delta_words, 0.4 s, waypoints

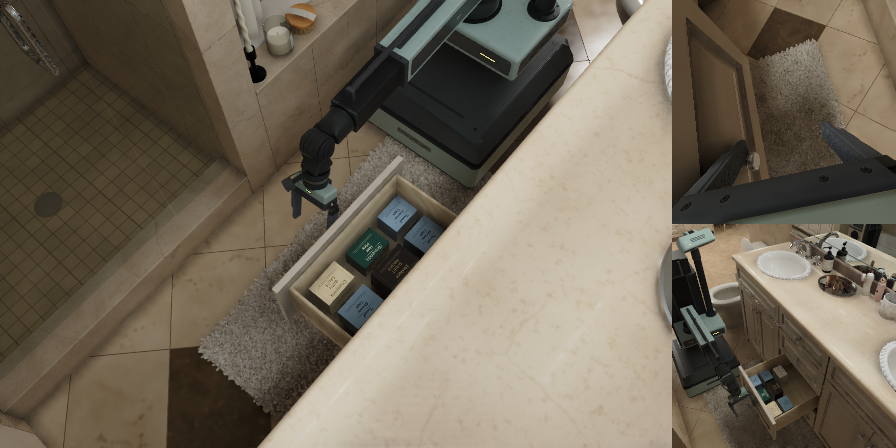R -149 1501 723, -12 93 -35, -75 15 65, 110. Camera 1576, -5 90 43, 100 6 0

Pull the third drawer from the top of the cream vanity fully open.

R left 10 away 8 tipaway 1
